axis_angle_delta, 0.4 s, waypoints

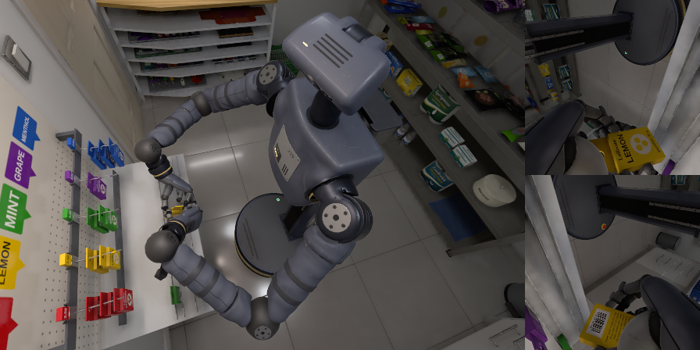R 465 -9 170, 31 77 -55, -87 0 -50, 47, tips 14 13 125, 24 75 125, 6 75 125, -10 43 56, -22 42 51. L 451 6 201, 29 -78 -55, 87 -3 49, 49, tips 15 -13 125, 24 -78 126, 6 -78 126, -10 -41 66, -21 -39 59. Base. Camera 346 311 948, -23 -42 -88, -94 31 9

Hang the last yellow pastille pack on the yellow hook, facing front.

right position: 0.0 0.1 0.1; rotation: 0.13 -0.61 0.78 0.1; gripper: 4.7; thumb: 0.0 -0.1 0.0; index: 0.0 0.1 0.0; middle: 0.0 0.1 0.0; ring: 0.0 0.0 0.0; little: 0.0 0.0 0.0
left position: 0.0 0.0 0.1; rotation: -0.30 -0.83 0.47 0.1; gripper: 3.3; thumb: 0.1 -1.2 -0.1; index: 0.0 0.7 0.0; middle: 0.0 0.7 -0.2; ring: 0.0 0.0 -0.5; little: 0.1 0.0 -0.3
base: 0.0 0.0 0.0
